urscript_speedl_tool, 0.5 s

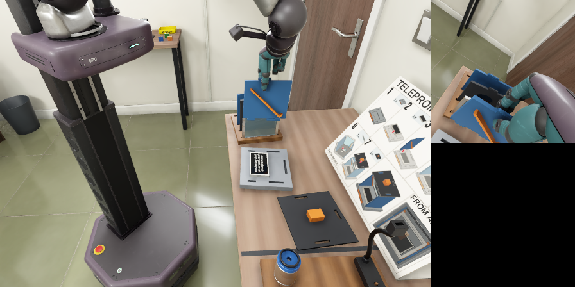R 125 345 688, -3 100 2, 5 -1 100, 0, tips 15 38 124, 22 53 125, 9 53 124, -9 40 61, -20 38 55. Base. Camera 592, -2 63 78, 100 4 0

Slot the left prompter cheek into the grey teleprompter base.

speedl(in_tool([-0.006, -0.031, 0.141, 0.01, 0.00, 0.08]), a=5)
rq_move(254)
set_thumb([0.000, 0.000, 0.000])
set_index([0.000, 0.000, 0.000])
set_middle([0.000, 0.000, 0.000])
set_ring([0.000, 0.000, 0.000])
set_little([0.000, 0.000, 0.000])
set_base([0.000, 0.000, 0.000])
